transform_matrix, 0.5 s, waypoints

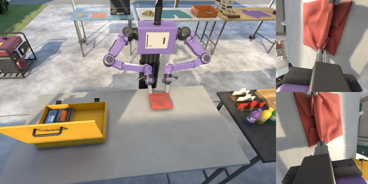R 404 -66 52, 66 12 -74, 74 1 67, 4. L 403 84 52, 67 -9 -74, -74 -2 -67, 4. Base. Camera 1356 -283 999, -71 8 -70, 8 100 3
right matrix: -0.091 0.743 0.663 0.404 0.993 0.014 0.120 -0.066 0.080 0.669 -0.739 0.052; gripper: 0.004
left matrix: -0.050 -0.740 0.671 0.403 -0.996 -0.015 -0.092 0.084 0.078 -0.673 -0.736 0.052; gripper: 0.004
base: 0.000 0.000 0.000

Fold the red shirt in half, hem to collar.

right matrix: -0.092 0.735 0.672 0.400 0.993 0.020 0.113 -0.066 0.069 0.678 -0.732 0.048; gripper: 0.000
left matrix: -0.046 -0.737 0.675 0.399 -0.996 -0.016 -0.085 0.085 0.074 -0.676 -0.733 0.049; gripper: 0.000
